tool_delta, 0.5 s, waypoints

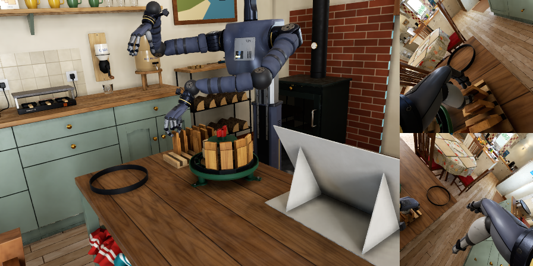R -272 66 1549, 0 100 0, -64 0 -77, 96, tips 15 -12 123, 21 106 124, 4 106 125, -13 107 122, -28 104 102. L -149 428 1376, 0 100 0, 83 0 55, 21, tips 15 -29 125, 24 -65 126, 7 -65 126, -10 -41 66, -21 -39 60. Base. Camera 560, -2 30 95, 100 7 0

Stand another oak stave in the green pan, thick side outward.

R500500500t500500500 L500502503500500500479t500492500i500511500m500510500r500500500l500500500 B500500500
